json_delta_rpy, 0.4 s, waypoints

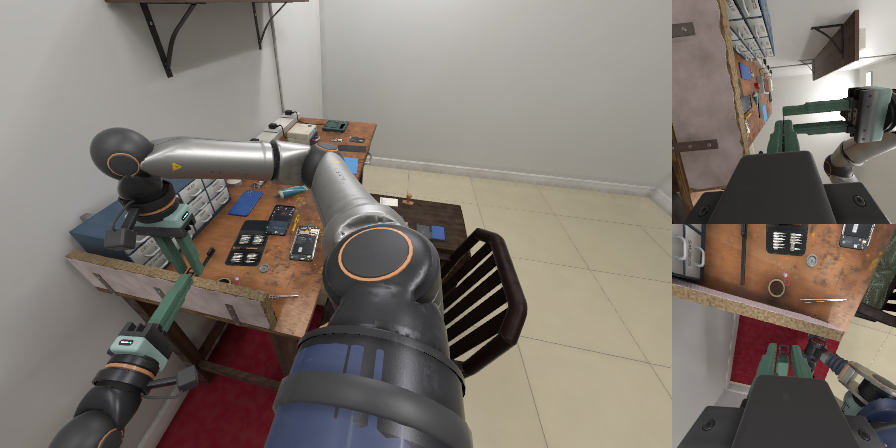R 403 -324 210, 1 0 -100, -98 -18 -1, 21. L 399 -298 199, 18 -98 1, -1 1 100, 1. Camera 60 -82 591, 18 -74 -65, -97 -24 0

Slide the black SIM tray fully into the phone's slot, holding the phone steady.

{"right": {"position": {"x": 0.4, "y": -2.0, "z": 0.1}, "rotation": {"roll": 0.0, "pitch": -0.2, "yaw": 0.0}, "grip": 0.31}, "left": {"position": {"x": -0.2, "y": 0.1, "z": 0.0}, "grip": 0.00}}
